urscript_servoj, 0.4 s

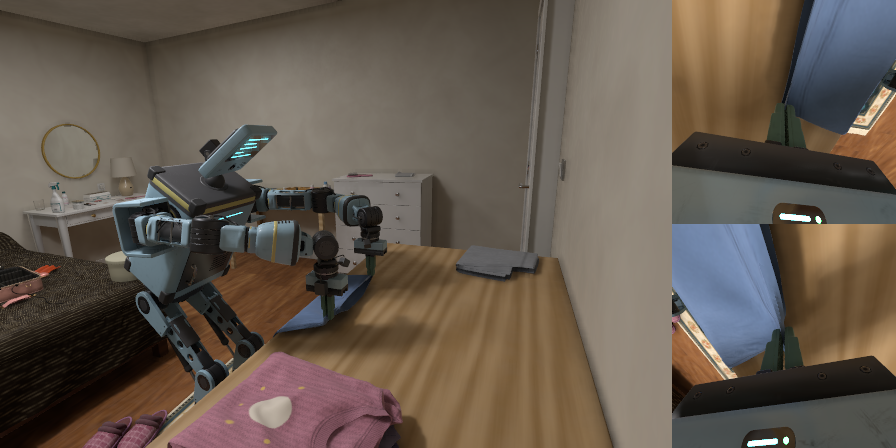R joints 126 16 -106 52 -78 81 125, 669 -162 832, 0 0 -100, 100 1 0, 5. L joints 122 19 -95 55 -87 86 126, 668 182 836, 0 0 -100, -100 -1 0, 2. Torso joints 336. Base. Camera 1138 -1019 1333, -44 87 -24, 90 44 -4
servoj([2.1995, 0.2733, -1.8504, 0.9160, -1.3561, 1.4083, 2.1759]) # right
rq_move(244) # right
servoj([2.1264, 0.3390, -1.6578, 0.9525, -1.5190, 1.4974, 2.1940]) # left
rq_move(251) # left
set_torso([0.336])
set_base([0.000, 0.000, 0.0000])

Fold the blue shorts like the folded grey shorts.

servoj([2.1803, 0.2304, -1.8488, 0.8289, -1.3586, 1.4087, 2.1388]) # right
rq_move(255) # right
servoj([2.1188, 0.2973, -1.6629, 0.8776, -1.5290, 1.4925, 2.1637]) # left
rq_move(254) # left
